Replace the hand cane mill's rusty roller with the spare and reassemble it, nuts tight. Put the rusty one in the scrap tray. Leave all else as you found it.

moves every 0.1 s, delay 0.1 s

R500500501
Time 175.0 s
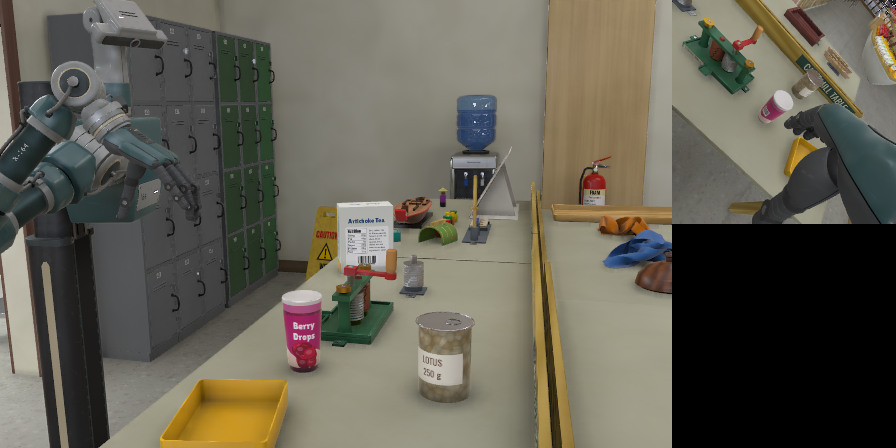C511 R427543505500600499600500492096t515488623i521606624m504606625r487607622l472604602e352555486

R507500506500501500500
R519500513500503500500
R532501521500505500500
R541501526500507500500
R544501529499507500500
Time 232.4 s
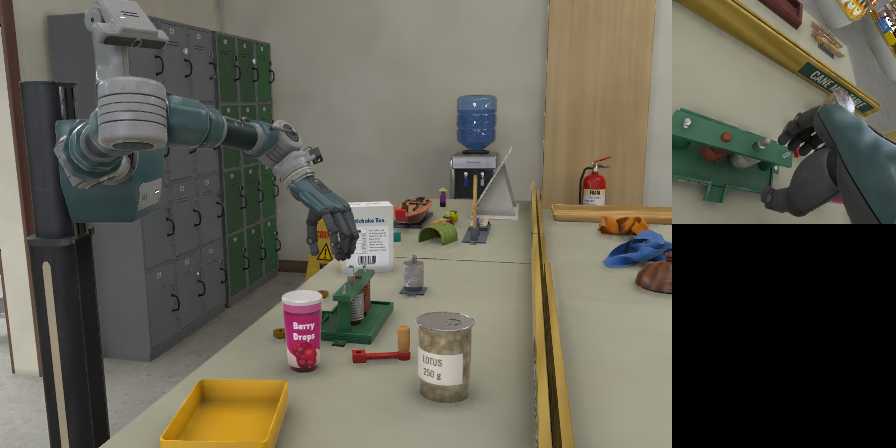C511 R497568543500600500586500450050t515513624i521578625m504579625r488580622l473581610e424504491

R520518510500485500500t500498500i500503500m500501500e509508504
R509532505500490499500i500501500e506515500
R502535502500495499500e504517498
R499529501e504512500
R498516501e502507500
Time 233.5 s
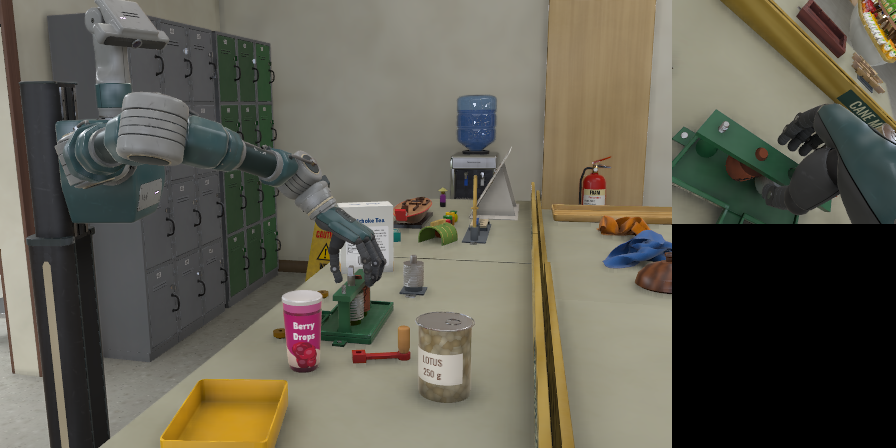C511 R506583547500600500596500472048t515515625i521578625m504579625r488579622l473581610e430510494

R500504501t500512500i500488500m500488500r500487500l500490500
Rt500511500i500492500m500488500r500489500l500490500
Rt501507498i500496499m500500499r500498499l500494500
Rt502524492i499490496m500498498r500496499
R498501501t504539483i499482493m500494496
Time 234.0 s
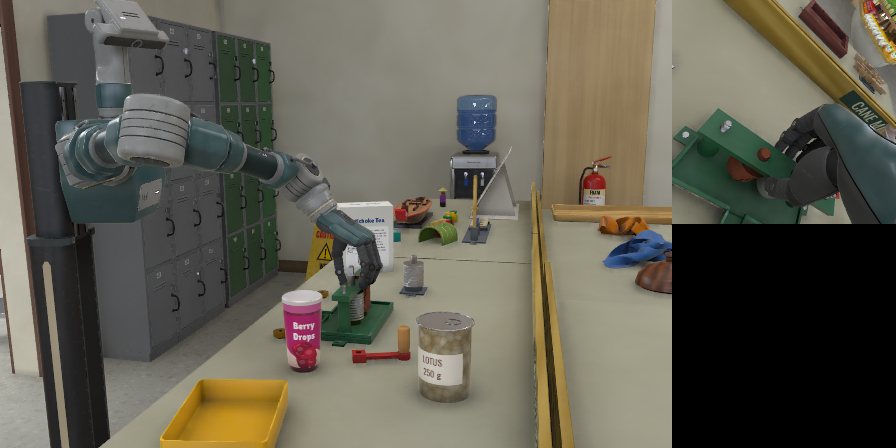C511 R506584547500600500596500473029t515523626i521567626m504567626r487566623l473567610e430511494

Rt504541481i499479492m500491496r501494498
Rt504540482i500476492m501488496r501493498l500499500
Rl500497500
Rr500508500l500509500
Rr500514501l502512500
Rr501515501
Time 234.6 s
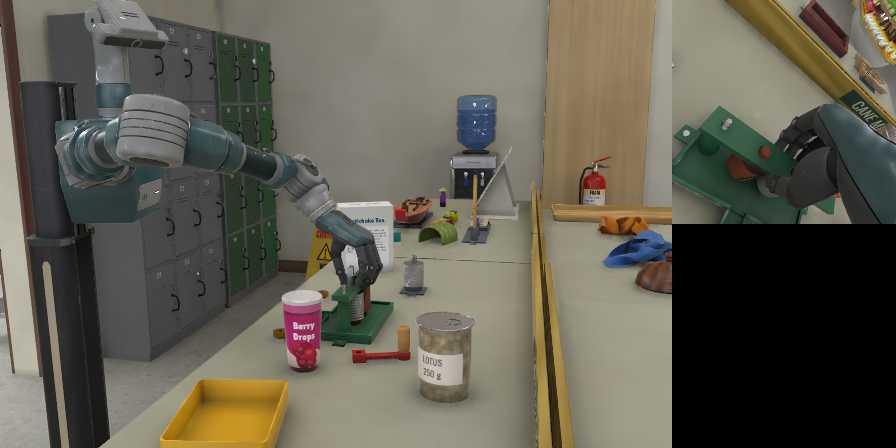C511 R506585547500600500596500473027t516526624i522568626m505568625r488568622l472566610e430511494

Rr501515500l502507500
Rr500510499l500504500
Rr499505499l500504500
Rt504539482l500504500
Rr499499500l500503500
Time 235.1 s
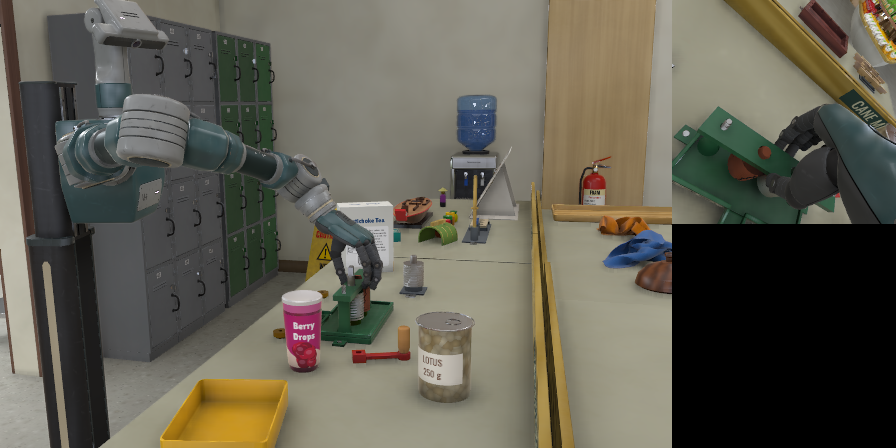C511 R506585547500600500596500473027t516527624i523568626m505568625r488588622l474580610e430511494

hold
hold
R500489501
R500476501
R501460501
R504452501e494480501
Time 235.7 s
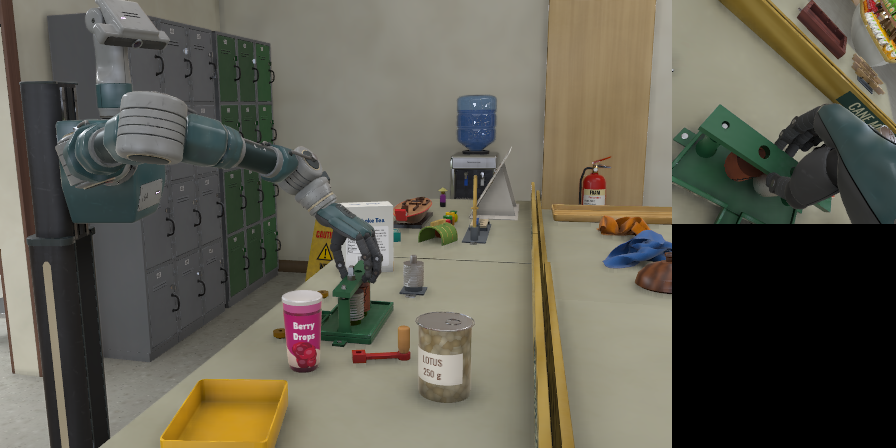C511 R506579547499600500596500473027t516527624i523568626m505569626r487587622l474583610e429510493

R519468497e503486506
R535494492e514498511
R542515489
R541523489500501499500
R537527490
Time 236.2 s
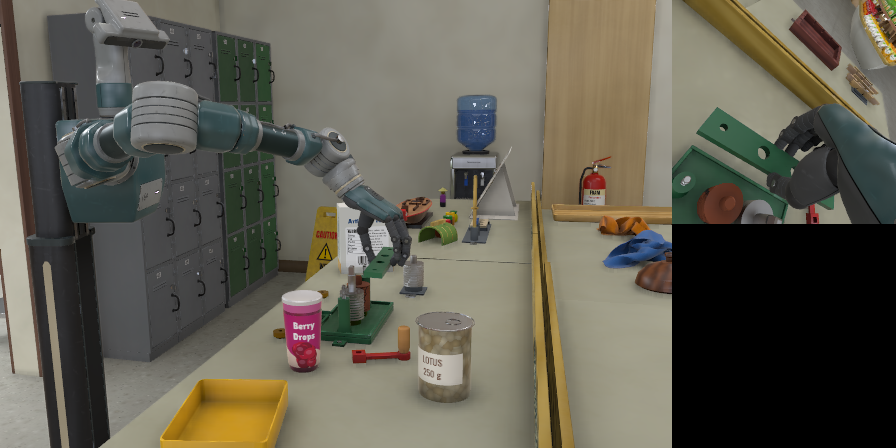C511 R521574543499600500596501473027t515527624i523569626m505569626r487587622l474583610e433506497

R535528491
R534531492e523518520
R532533492500501499500
R525535494
R517534496
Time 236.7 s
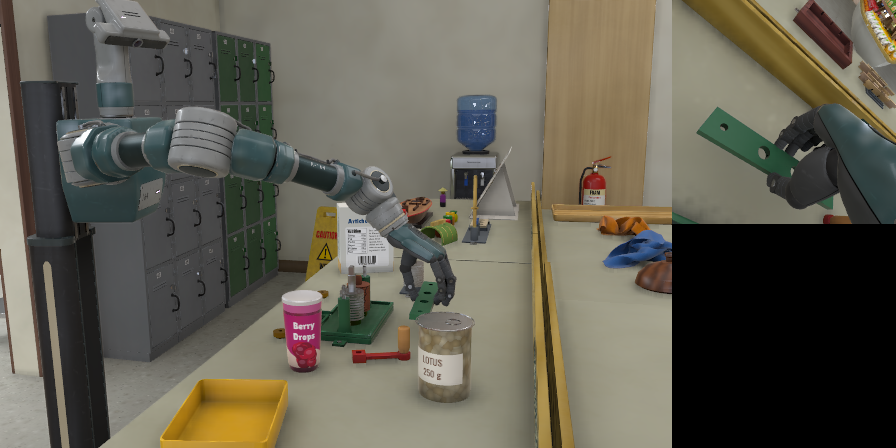C511 R540592538499600500596501471027t515527624i523569626m505569626r487587622l474583610e445516507

R508527498
R502517500
R499507502
Rl499503500
Ri498481494
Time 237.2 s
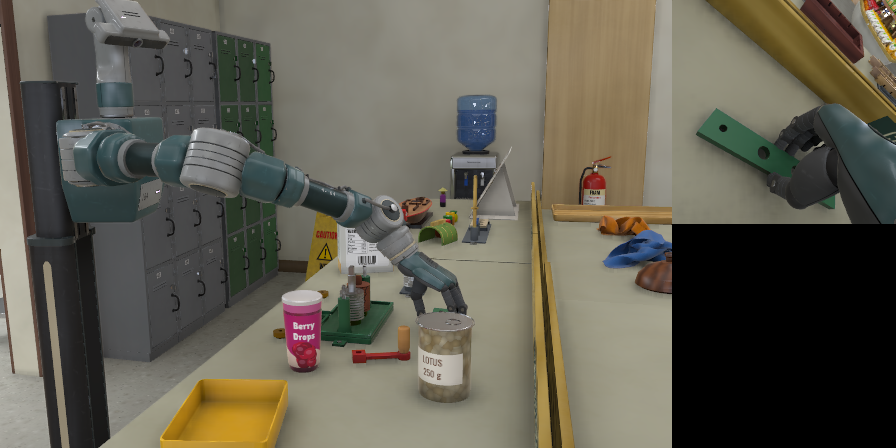C511 R543603537501600500596499471027t515527624i523569626m505569626r487587622l474583610e449524511

R498500501l499503500
R498502501t503530488i499485496m500490496l500502500
R499501501t501510497i500494499m500496499l500499500
R499500501t500499500i501500500m500501500r500501500
R499500501t500499500i500501500m500501500r500502500l501500500
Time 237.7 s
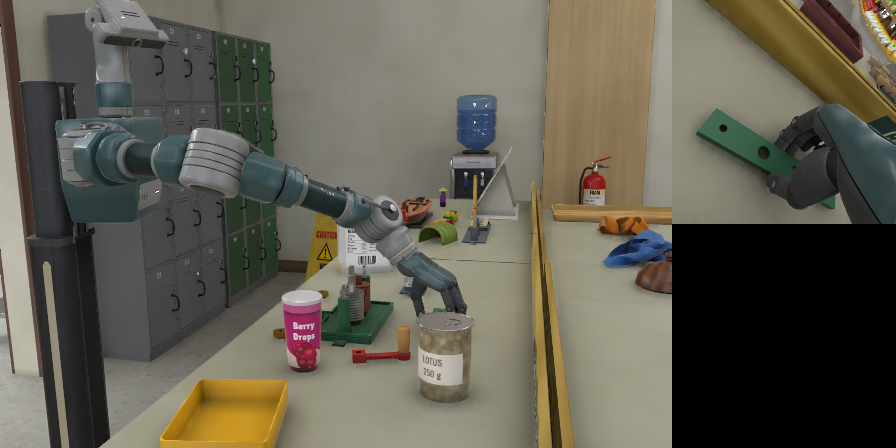C511 R543603537501600500596499471028t515526624i523569626m505570626r487587622l473586610e449525511

Rt500499500i500502500m500502500r500503500
Rt500499500i500503500m500503500r500503500l501501500
R498498501t500494500i500506500m500506500r500506500l500505498
R498487501t500488500i499512500m500511500r500511500l499510496e500492500
R497474501500499500500t500484500i498516499m499514499r500515499l498514495e498485497
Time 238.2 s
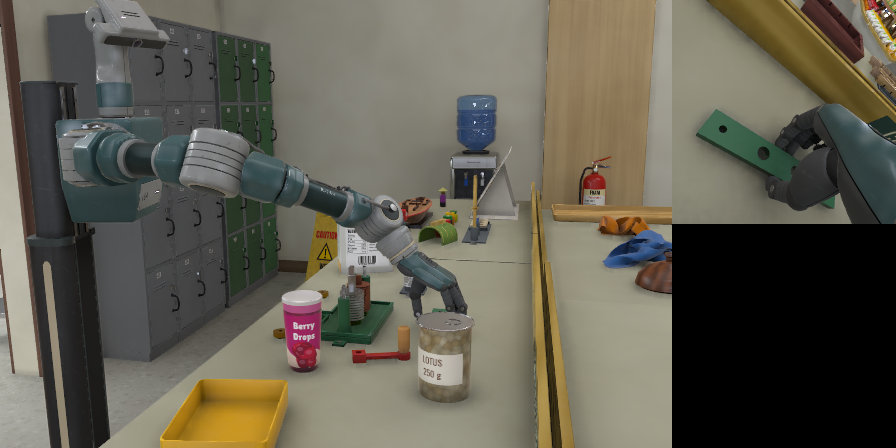C511 R543603537500600500596500471038t515522624i523573626m505575626r487593622l474589609e449525511

R488463505500497500500t500489500i499510499m499509499r501510499e492480490
R477459511499495500500i499504500m499503500r501504499l499505498e485477484
R468460515500494500500r500498500l500500501
R462466517500494501500m500499500r500496500l500498501
R459470519500494501500i500499500r500496500l500497502
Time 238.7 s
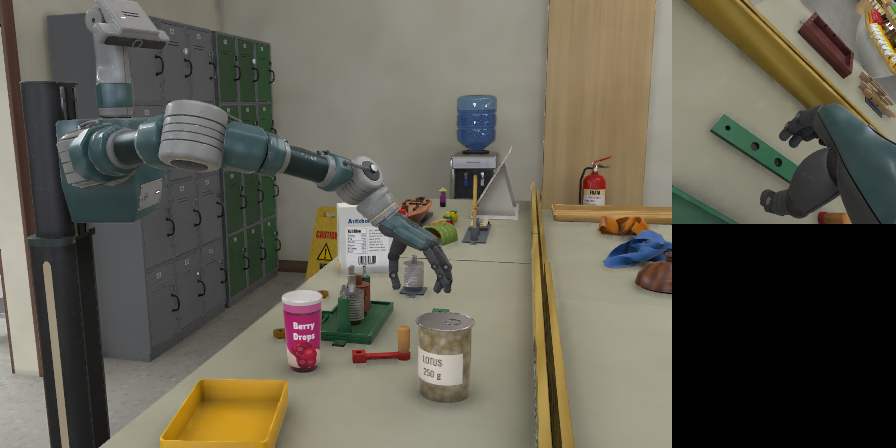C511 R533584542501600500598499478062t515508624i521585626m504585626r487603621l472600605e442513504

R457473521500494500500r500496500l500497502e479485484
R455480521500494500500t500501500r500496500l500496502e479487485
R456490521500494501500r500495500l500496502
R469513515500496501500r500495500l500496501
R484534508500497501500r500495500l501496501
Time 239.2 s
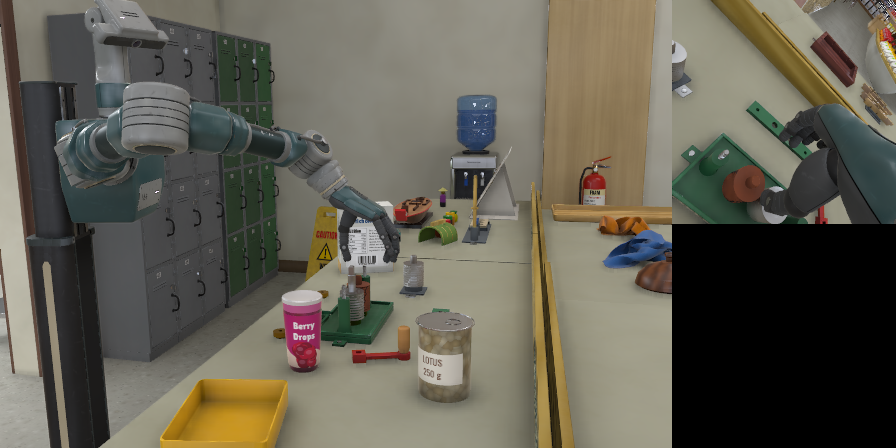C511 R510574552501600500599499489061t515509624i521584626m504584625r488596621l472595607e431506495

R494539503r500496500l500497501
R497529502r500496500l500497501e505510502
R498514502r500496500l500496501e503503502
R499504501r500495500e501502500
Rr500495500
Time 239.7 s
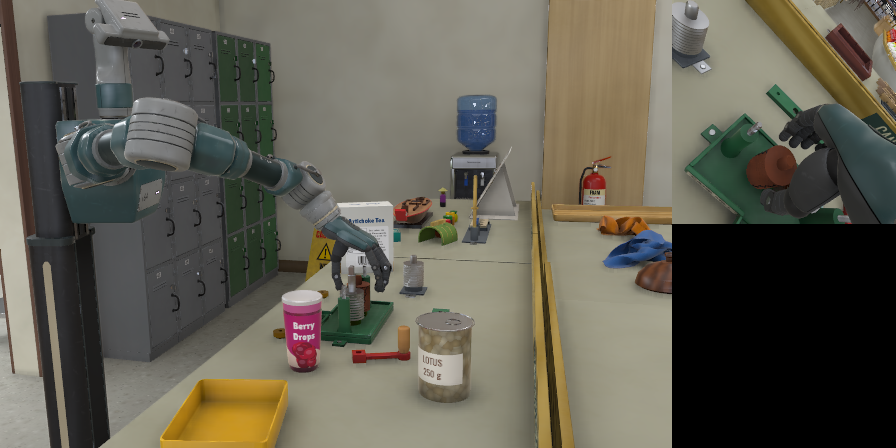C511 R508588553500600500600500491060t515509624i521584626m504584625r488589621l472588609e432512495

Rr500496500
Rt500503500i500498500m500497500l500497500
R499501501t500508500i500492500m500492500r500493500l500491500
R498504502t500512500i500489500m500488500r500488500l500488500
Rt500511500i500488500m500488500r500488500l500488500
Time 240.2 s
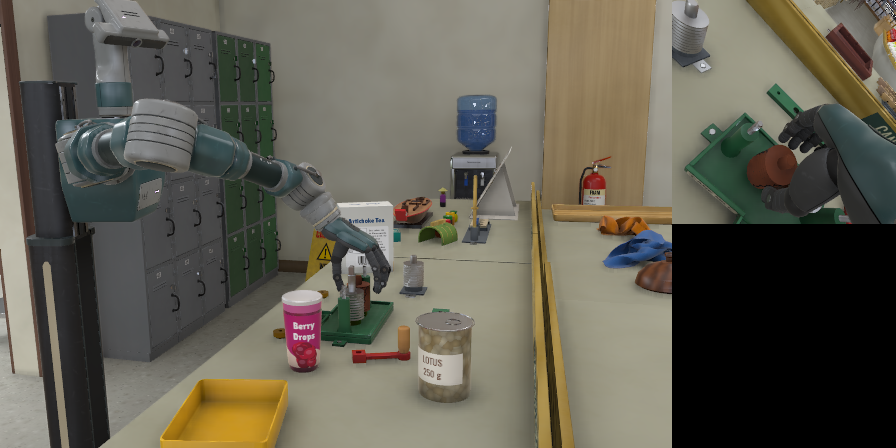C511 R508589553500600500600500491051t515514624i521580626m504580625r488582621l472581609e432513495

Rt500510500i500489500m500489500r500488500l500494500
Rt500499500i500499500m500500499r500495500l500495500
Rt502516497i499492498m500497498r500496500
Rt503533490i499483495m500493497
R499497501t505544483i499476493m501488497
